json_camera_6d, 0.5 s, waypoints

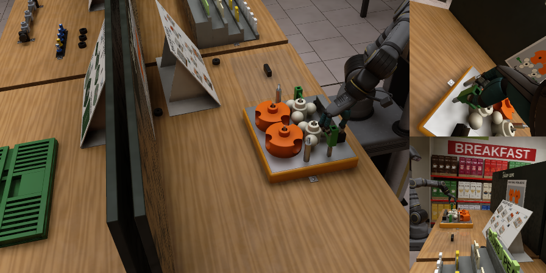R 364 -18 1168, 8 74 67, -98 18 -9, 17, tips 13 24 105, 18 53 105, 4 54 105. Base. Camera 949, -8 -74 -67
{"arm": {"position": [0.364, -0.018, 1.168], "rotation": [0.189, 0.645, -0.740, -0.979, 0.183, -0.091], "gripper": 0.017, "thumb": [0.013, 0.024, 0.105], "index": [0.018, 0.053, 0.105], "middle": [0.004, 0.054, 0.105]}, "base": [0.000, 0.000, 0.000]}

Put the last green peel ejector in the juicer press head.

{"arm": {"position": [0.363, -0.010, 1.175], "rotation": [0.185, 0.664, -0.724, -0.979, 0.188, -0.077], "gripper": 0.001, "thumb": [0.014, 0.036, 0.101], "index": [0.018, 0.046, 0.103], "middle": [0.004, 0.049, 0.104]}, "base": [0.000, 0.000, 0.000]}
